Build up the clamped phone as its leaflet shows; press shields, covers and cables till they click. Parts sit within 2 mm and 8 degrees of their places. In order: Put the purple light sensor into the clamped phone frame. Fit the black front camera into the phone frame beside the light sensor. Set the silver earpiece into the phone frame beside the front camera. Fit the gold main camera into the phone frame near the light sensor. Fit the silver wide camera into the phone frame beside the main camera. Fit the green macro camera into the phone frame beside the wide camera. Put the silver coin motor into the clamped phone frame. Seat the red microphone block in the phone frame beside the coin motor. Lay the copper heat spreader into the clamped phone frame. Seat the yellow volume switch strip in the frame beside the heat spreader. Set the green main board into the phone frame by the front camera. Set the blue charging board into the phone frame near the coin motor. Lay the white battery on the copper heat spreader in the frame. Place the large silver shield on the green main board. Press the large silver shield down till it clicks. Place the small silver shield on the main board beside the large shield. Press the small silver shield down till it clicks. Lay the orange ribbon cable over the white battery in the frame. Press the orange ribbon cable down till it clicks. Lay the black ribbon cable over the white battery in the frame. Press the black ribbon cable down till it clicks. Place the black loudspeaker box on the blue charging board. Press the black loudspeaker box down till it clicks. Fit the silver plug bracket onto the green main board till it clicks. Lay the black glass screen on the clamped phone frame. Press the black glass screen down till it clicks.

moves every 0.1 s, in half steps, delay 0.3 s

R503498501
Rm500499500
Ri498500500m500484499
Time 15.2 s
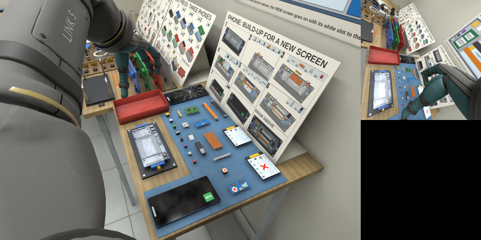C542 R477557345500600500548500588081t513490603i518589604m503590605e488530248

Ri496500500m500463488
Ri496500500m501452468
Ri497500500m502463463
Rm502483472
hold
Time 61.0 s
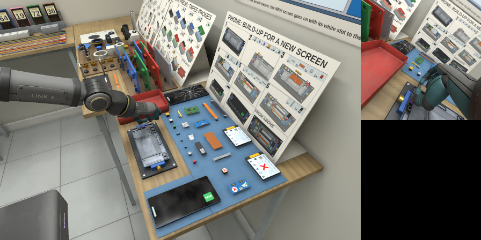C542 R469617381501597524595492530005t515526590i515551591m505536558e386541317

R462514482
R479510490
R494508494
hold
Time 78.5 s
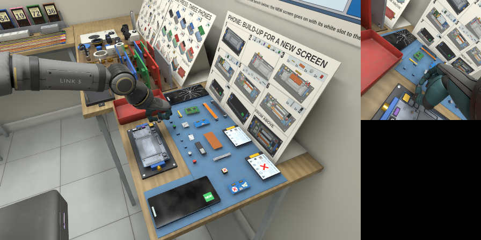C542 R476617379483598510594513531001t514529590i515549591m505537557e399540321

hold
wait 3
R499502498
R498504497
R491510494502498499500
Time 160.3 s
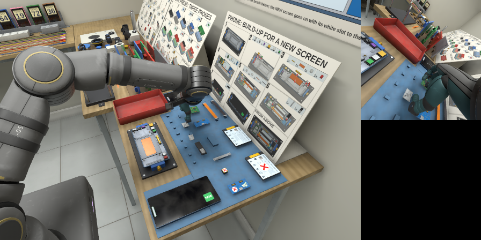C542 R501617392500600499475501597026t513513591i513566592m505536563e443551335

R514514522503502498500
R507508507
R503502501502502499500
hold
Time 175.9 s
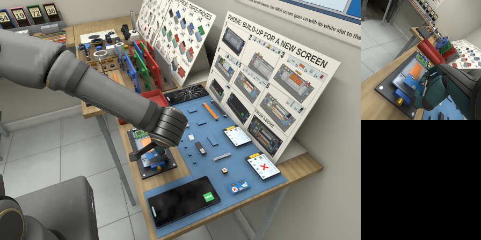C542 R478618347501600500466500594012t515522591i515556592m505537556e425526319

hold
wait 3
R503504501498500504500
R503508501498500508500
R504514500498500511500
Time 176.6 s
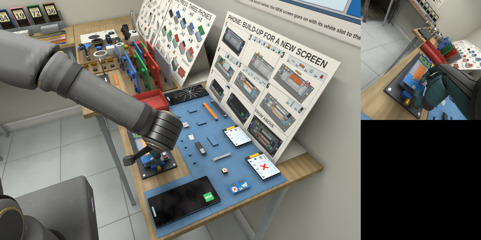C542 R477618346500600500466500594012t515522591i515556592m505537556e425526319

R504516500498500511500
R503514501
hold
R500504500
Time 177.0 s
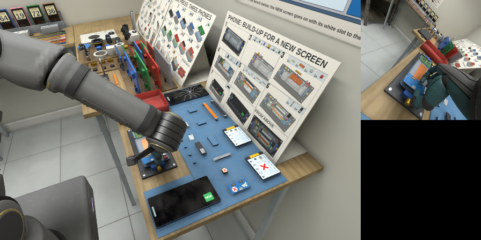C542 R477620346495600498466500594012t515522591i515556592m505537556e428528321

R503502501
R503504501
hold
hold
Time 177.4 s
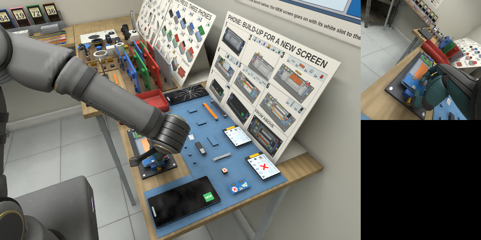C542 R477621346494600498466500594012t515522591i515556592m505537556e429529322

hold
hold
Rt498502499
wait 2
Rt500501499i500498499
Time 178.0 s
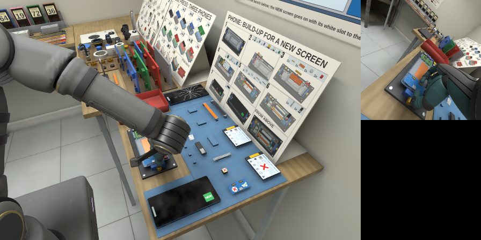C542 R478622346494600498466500594012t515522591i515556592m505537556e429530323

Rt501500500i500501500
Rt501499500
Rt500498500i500502500
Rt500497500i500503500
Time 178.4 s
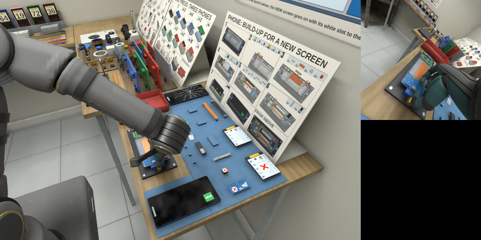C542 R477622346494600498466500594012t514522591i515556592m505537556e429530323

Rt499496500i499505500m500500501
Ri499505500m500500503
Rm500500504
Rm500500504
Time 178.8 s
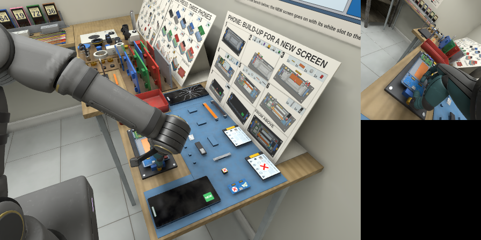C542 R477622346494600498466500594016t515519591i515559592m505537556e429530323

Rm500500503
Ri500500499m500500502
hold
Rm500500501
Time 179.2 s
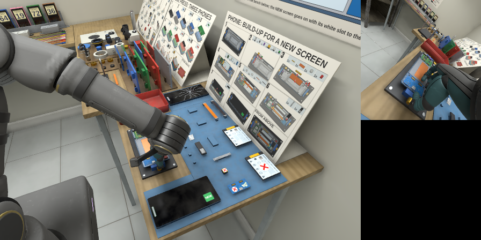C542 R477622346494600498466500594020t514517591i514562591m505536562e429530323

R501496497
R499488498501500497500
R496478498503500493500
R496474498503500491500
R495478496503500491500
R498486497
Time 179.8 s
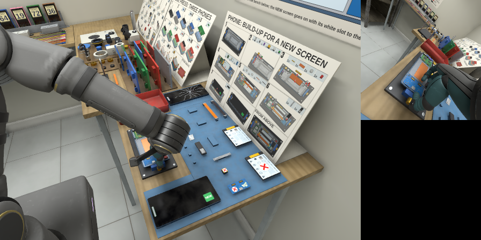C542 R477619346496600499466500594020t514517591i514562591m505536562e427528321

R499494498501500497500
hold
hold
hold
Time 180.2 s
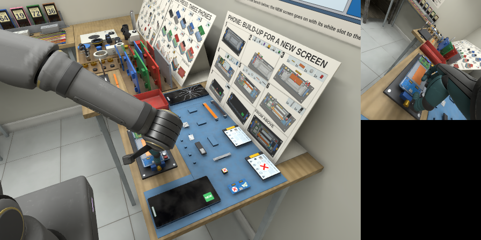C542 R477617346500600500466500594020t514517591i514562591m505536562e425526318

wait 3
R502492499t499495499i499506500
R506486501t499489503i499511504
R520480506501500497500t499485509i499516511
R542482513501498497500t500485513i500517513
R576486525501498494500t501484509i500515508
R605494537503498493500
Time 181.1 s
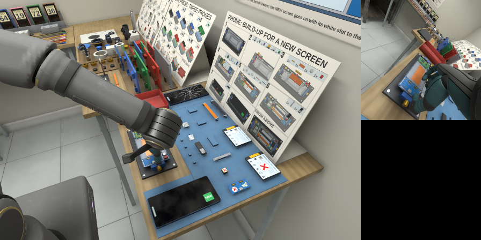C542 R477616346500600500466500594030t513510592i513570594m505536562e424525318

R628498546505498492500t499494501i500503500
R637500549505496492500t499497500
R640500550505496492500t499498500
R641500549503496491500
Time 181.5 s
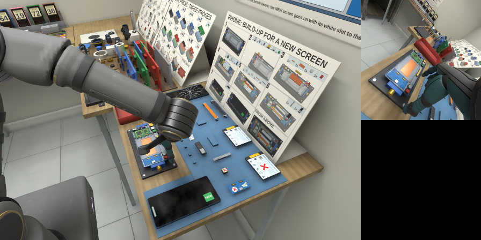C542 R491614351503600500465501594056t514493603i513588604m505536562e434532324

R641500549505498490500
R639502548505498490500
R628512546506498491500
R609524539505498492500
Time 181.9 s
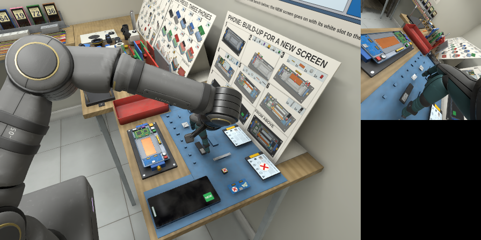C542 R515614359508600502463501593059t513490603i513588604m505536562e452545327

R575528528
R546526516504500495500
hold
hold
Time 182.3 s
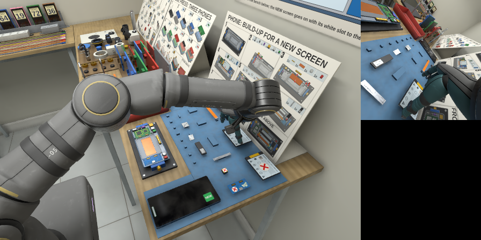C542 R537616367512599504461501592059t513490603i513588604m505536562e471562320

hold
hold
hold
hold
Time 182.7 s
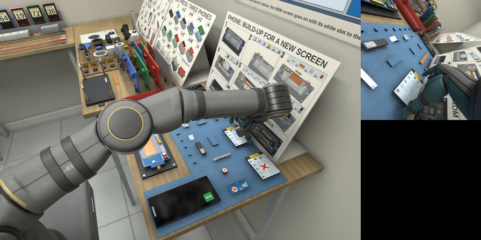C542 R540619368514599505461500592059t513490603i513588604m505536562e473565318

R502500499
hold
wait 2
R496502500
R493508500
